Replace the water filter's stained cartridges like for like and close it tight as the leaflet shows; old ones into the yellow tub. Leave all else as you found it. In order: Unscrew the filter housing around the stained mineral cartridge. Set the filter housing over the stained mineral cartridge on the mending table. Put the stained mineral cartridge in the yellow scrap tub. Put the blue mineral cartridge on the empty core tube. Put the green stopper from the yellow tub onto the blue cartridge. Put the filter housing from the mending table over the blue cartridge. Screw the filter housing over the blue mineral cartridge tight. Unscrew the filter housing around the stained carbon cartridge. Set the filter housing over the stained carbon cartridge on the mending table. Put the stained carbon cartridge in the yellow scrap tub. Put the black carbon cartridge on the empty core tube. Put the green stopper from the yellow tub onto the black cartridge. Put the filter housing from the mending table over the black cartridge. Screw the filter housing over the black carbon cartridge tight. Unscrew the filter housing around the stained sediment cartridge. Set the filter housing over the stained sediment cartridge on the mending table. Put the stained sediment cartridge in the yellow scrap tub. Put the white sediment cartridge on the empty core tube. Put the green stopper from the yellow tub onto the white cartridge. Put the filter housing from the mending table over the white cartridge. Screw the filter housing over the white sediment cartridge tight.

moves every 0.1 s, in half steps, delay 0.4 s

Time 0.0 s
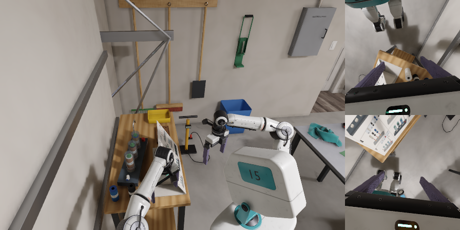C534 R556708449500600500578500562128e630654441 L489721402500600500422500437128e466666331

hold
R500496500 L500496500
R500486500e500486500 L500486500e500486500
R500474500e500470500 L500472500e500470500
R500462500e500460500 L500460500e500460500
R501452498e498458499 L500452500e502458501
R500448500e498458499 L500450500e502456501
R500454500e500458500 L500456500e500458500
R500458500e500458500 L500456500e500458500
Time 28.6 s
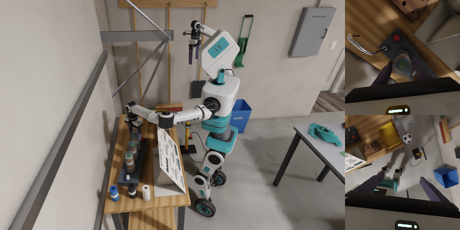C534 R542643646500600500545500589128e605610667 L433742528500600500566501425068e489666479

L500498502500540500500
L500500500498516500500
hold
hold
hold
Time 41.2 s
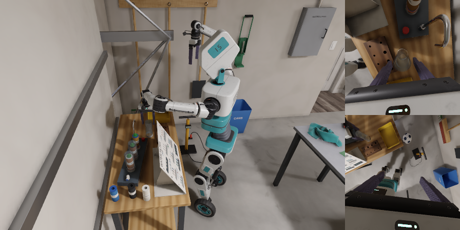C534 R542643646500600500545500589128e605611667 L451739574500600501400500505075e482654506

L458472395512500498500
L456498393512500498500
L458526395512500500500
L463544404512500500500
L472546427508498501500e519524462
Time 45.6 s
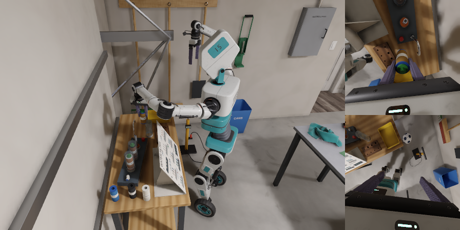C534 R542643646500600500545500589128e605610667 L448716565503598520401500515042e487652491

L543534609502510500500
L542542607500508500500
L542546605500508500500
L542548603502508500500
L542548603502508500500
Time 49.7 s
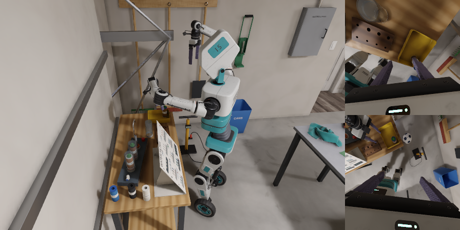C534 R542643646500600500545500589128e605610667 L472731607520597513447499585072e480661526

L464490378499556496500
L464490378498556498500
L464488378498558498500
L464488378496558497500
L462490378496556497500
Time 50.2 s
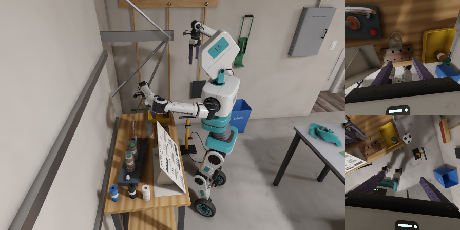C534 R542643646500600500545500589128e605611667 L462728573526596501499499600072e480662507

L462490378496556497500e517496454
L462488378496558497500e521492452
L462488378498558498500e521498452
L460492377496558497500e520500456
L460494379496558499500
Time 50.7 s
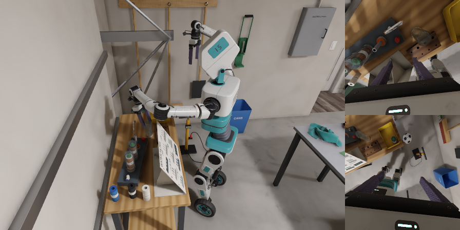C534 R542643646500600500545500589128e605610667 L451725540525596486551500586072e483662493

L460494379496558499500
L460498379496558499500
L458500381496558499500
L458500381496558499500
L458502381496556499500
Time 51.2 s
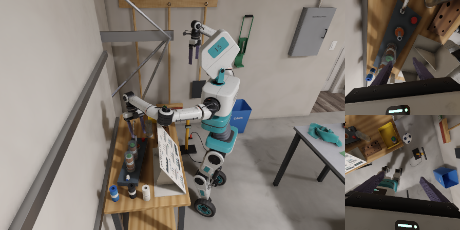C534 R542643646500600500545500589128e605610667 L440722507515595473588500547072e490663479

L458512383496556501500
L457522385496556501500
L459536389496556501500
L460546394498554502500
L462554396498552502500
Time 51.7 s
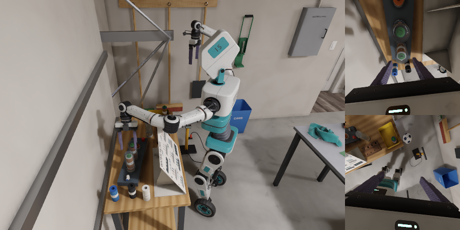C534 R542643646500600500545500589128e605610667 L428723474499594467600500495072e498666467

L462558398497552504500
L461558402497550504500
L464554408497548504500e497506504
L470542427497540504500
L477528448499528504500
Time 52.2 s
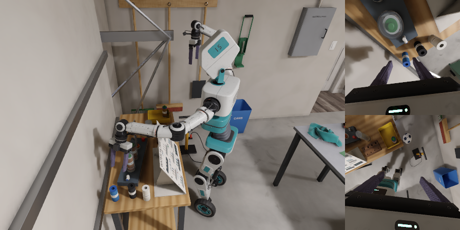C534 R542643646500600500545500589128e605610667 L418736445482594470585500447072e505672459

L485516474500514502500
L493504493
hold
hold
hold
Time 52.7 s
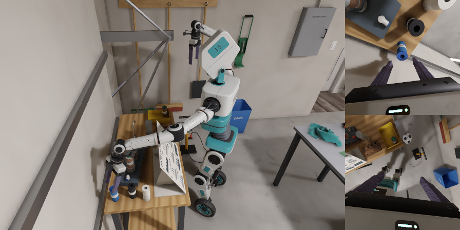C534 R542643645500600500545500589128e605610667 L411746427472593476565500424072e502674462

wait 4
L500500502
hold
hold
hold
L502524502
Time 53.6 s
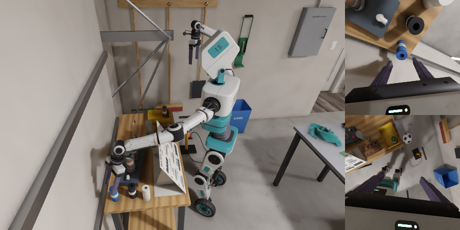C534 R542643646500600500545500589128e605610667 L411746427472593476565500424072e502674462

L504548503
L504562503
L502562500500500500460
L502544500500500500460
L500524500500500500460
hold
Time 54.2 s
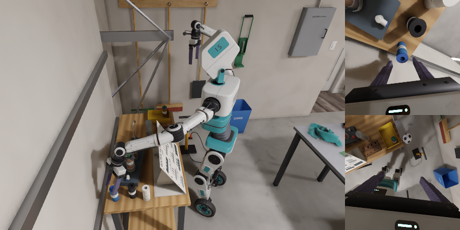C534 R542643646500600500545500589128e605610667 L411753428472593476565500424072e502676462

L500502500500500500476
hold
hold
hold
hold
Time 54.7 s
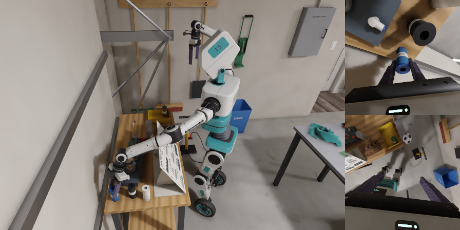C534 R542643646500600500545500589128e605610667 L411761428472593476565500424042e500679464

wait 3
L500472502
L501442508
L506420529500496500500
L509408550500490500500
L511404566500486500500
L514406575500484500500
L515408579500484500500
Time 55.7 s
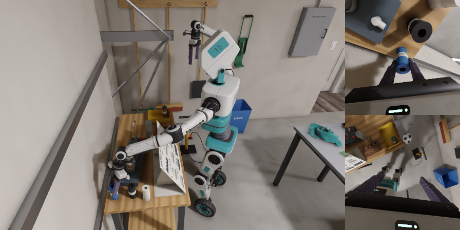C534 R542643645500600500545500589128e605610667 L412753429472593475565500424042e504675460

L517408581500484498500
L516412585500484498500
L516420591500484498500e481468522
L518438599500480498500
L521456610500478500500
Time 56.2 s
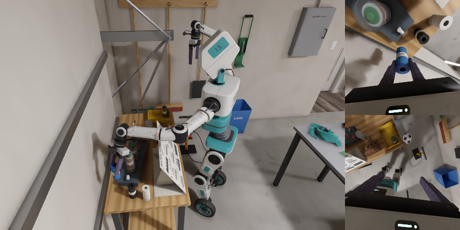C534 R542643645500600500545500589128e605610667 L416727448474592472575500433042e507671458

L522478618500478500500
L524492620502478498500
L524500620502476498500
L523502622502476498500
L523502622500478498500e458476567
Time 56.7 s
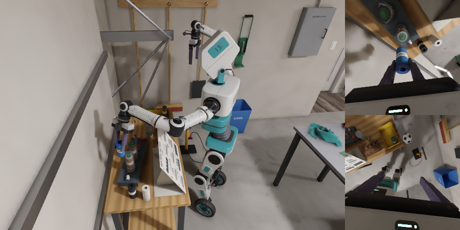C534 R542643646500600500545500589128e605610667 L421710475480592467585500448042e500663465

L524504618500478500500e462478569
L523516610502478500500e464486570
L521532596502482500500e473486561
L512544560502488500500e482496540
L505546525e492508513
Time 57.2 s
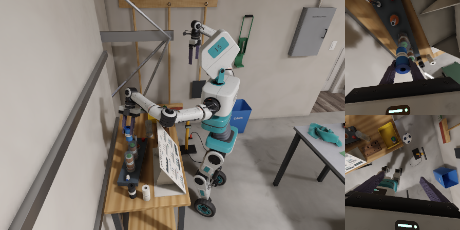C534 R542643645500600500545500589128e605610667 L428710508488592464595500468042e489658482

L501530506
L500510500
hold
hold
hold
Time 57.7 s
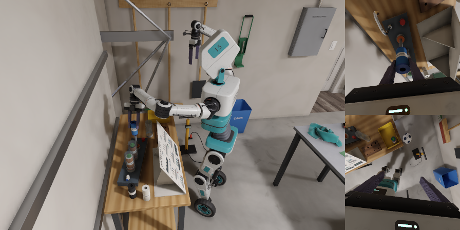C534 R542643646500600500545500589128e605610667 L432719525492593463598500480042e485657492

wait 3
L500500500
L500504500
L502510500
L502512500
L500510500
L500510500
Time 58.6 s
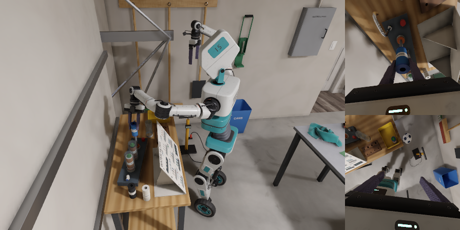C534 R542643646500600500545500589128e605610667 L432720525492593464598500479042e485658491

L500510500
L500510500
L500508500
hold
hold
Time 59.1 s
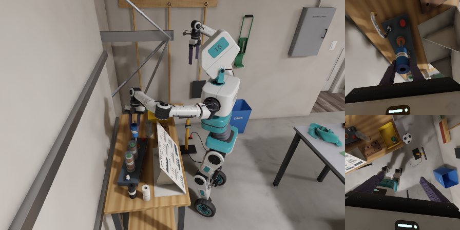C534 R542643646500600500545500589128e605610667 L432723525492593463598500479042e485659491

hold
L500522500
L500546500
L500560500
L500564500
L502566500
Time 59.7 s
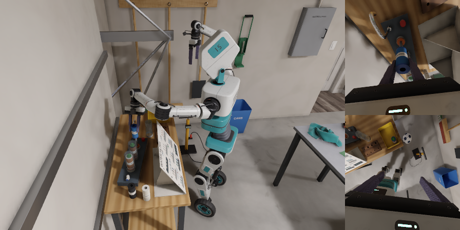C534 R542643646500600500545500589128e605610667 L432725525492593464598500479042e484660491

L502560500
L500542500
L498524500500500500516
hold
L500502502
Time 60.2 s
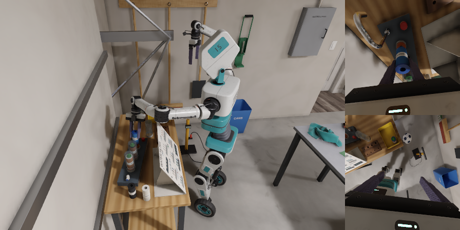C534 R542643646500600500545500589128e605610667 L432742525492593463598500479042e483667492

hold
hold
L500500500
hold
hold
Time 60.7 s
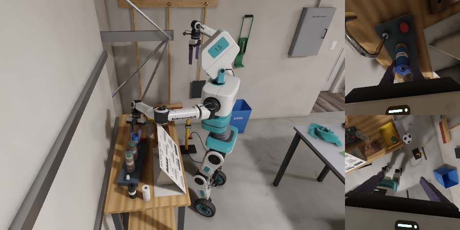C534 R542643646500600500545500589128e605610667 L432747525492593463598500479046e483668492

hold
hold
L500498498
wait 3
L500476500
L500448500
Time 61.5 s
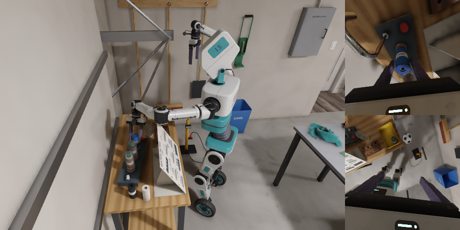C534 R542643646500600500545500589128e605610667 L432746525492593463598500479058e483668492

L502422502
L503408506500500500478e506460503
L510408528502500498500
L521418553504500499500
L531438579506500499500
L539460596508500497500
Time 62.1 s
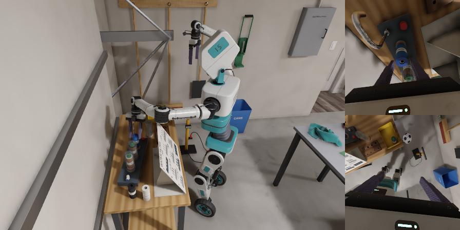C534 R542643645500600500545500589128e605610667 L432734525492593464598500479058e484662491

L542486605508500497500
L544506607510500497500
L544520607510500497500e490496557
L542528607510500497500
L542530607510500497500
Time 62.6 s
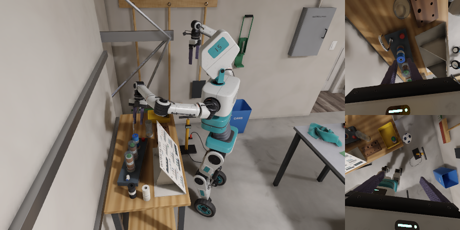C534 R542643646500600500545500589128e605610667 L440716544493595469598500479036e482655502

L544530605510500497500
L542528605512500498500
L542528607512500498500
L542528607510500497500
L544530607510500499500
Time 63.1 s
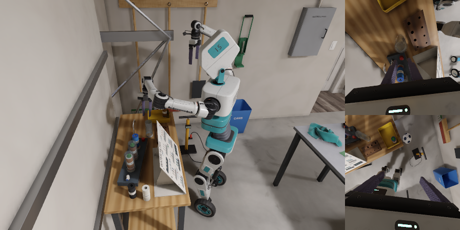C534 R542643646500600500545500589128e605610667 L453723574495597477598500479036e480657520

L542528605512500500500
L542528605512500498500
L542528607512500498500
L542528607510500499500
L542528605510500499500
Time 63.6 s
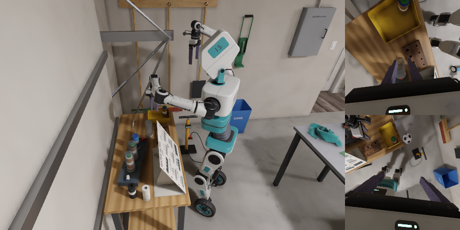C534 R542643646500600500545500589128e605610667 L465731603497599487598500479036e482662540

L539526598510500499500
L530520577510500499500
L521514553
L508506527504500501500
hold
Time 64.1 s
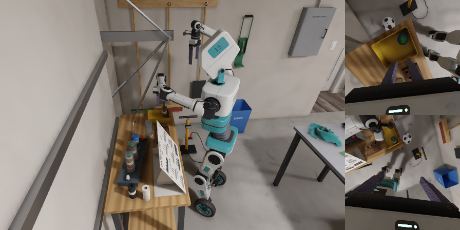C534 R542643646500600500545500589128e605610667 L478738631500600496598499480036e492669562

hold
L500500500
hold
L500500500
hold
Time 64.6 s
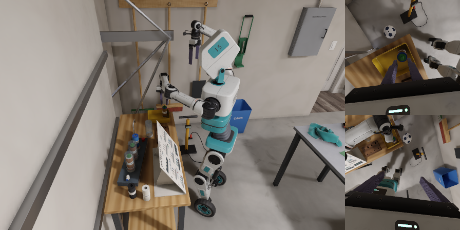C534 R542643646500600500545500589128e605610667 L481741641500600499598500480036e496670568

hold
L500520500
L500538498
L500536498
L498520500500500500464
hold
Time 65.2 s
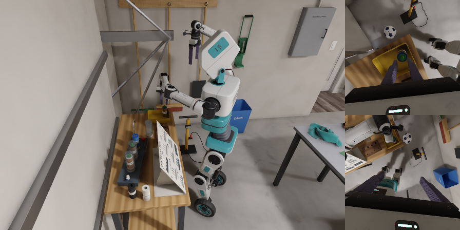C534 R542643646500600500545500589128e605610667 L481741641500600500598500480036e495671567

L500504500
hold
hold
hold
L500474500
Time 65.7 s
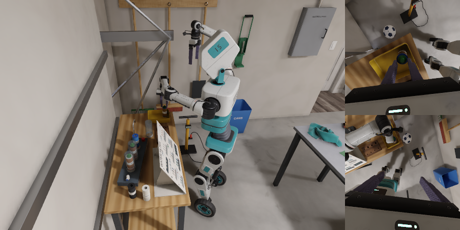C534 R542643646500600500545500589128e605610667 L481747641500600500598500480034e495674568

L499448496
L491434479500492500500
L482436453500484500500
L470454423500476500500e457460419
L461476400500468500500
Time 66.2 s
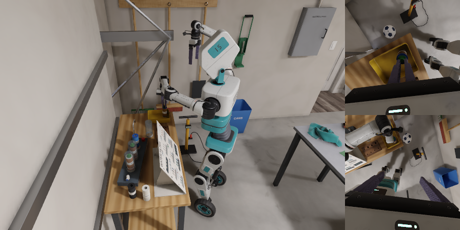C534 R542643646500600500545500589128e605610667 L481744641500600500598500480013e495671567

L457486389498464498500
L457488387498462498500
L457486389498462498500
L457486389498464498500
L457488387498464500500
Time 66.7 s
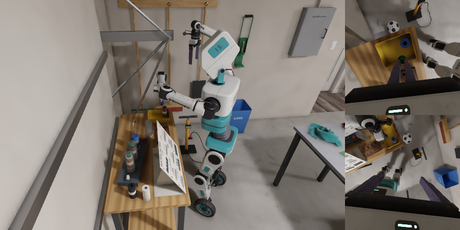C534 R542643645500600500545500589128e605611667 L474732622499600501600501501013e484662544

L457488387498464500500
L457486389498464500500
L457486391498464500500
L457486389498464500500e518494416
L457486389498464500500e521496422
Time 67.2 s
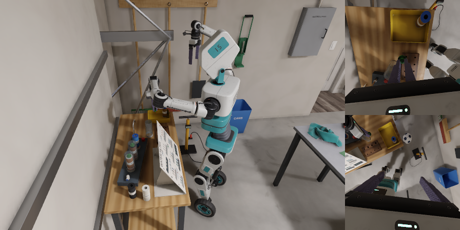C534 R542643646500600500545500589128e605611667 L461728592500600501594500535013e479660516

L457486391500462500500e522500428
L457488391498464500500
L457486389498464500500
L459488391500464500500
L460496397500466500500
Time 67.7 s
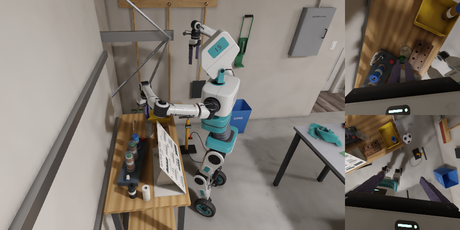C534 R542643645500600500545500589128e605610667 L449724562500600500576500565013e484660493

L464508408498470500500
L476528440498480500500
L489540474
L497528494498498502500
hold
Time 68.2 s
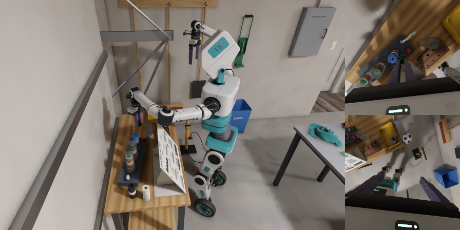C534 R542643645500600500545500589128e605610667 L437722532500600501550499587013e490663478

hold
hold
hold
L500500500
hold
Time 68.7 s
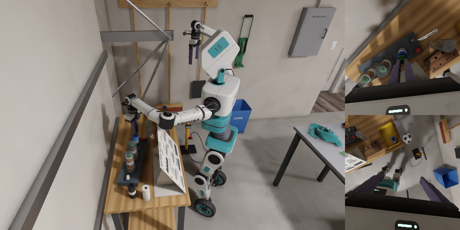C534 R542643646500600500545500589128e605610667 L435728527500600500544500590013e490665477

hold
L500504500
L500508500
L500510502
L500512502
L500512500
L500510500
L500510500
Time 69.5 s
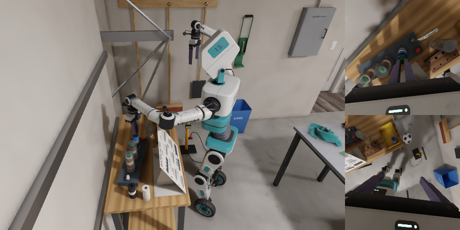C534 R542643646500600500545500589128e605610667 L435729527500600500544500590013e490666477

L500510500
L500510500
L500510500
L500510500500500500520
hold
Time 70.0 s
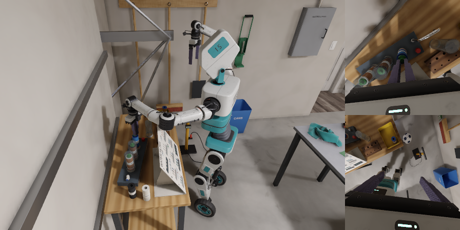C534 R542643646500600500545500589128e605610667 L435732527500600500544500590013e490667477

L498502500
hold
hold
hold
hold
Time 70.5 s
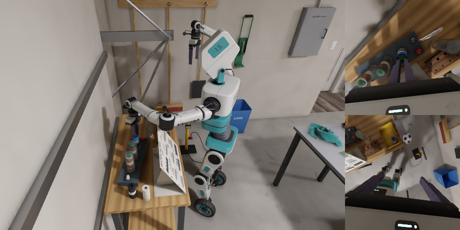C534 R542643646500600500545500589128e605610667 L435734527500600500544500590017e490667477

hold
L500472500
L501446504500498500540e501476504
L510440528500482500540
L521454555500466500540
L529484585500450500540
L532514603500436500540
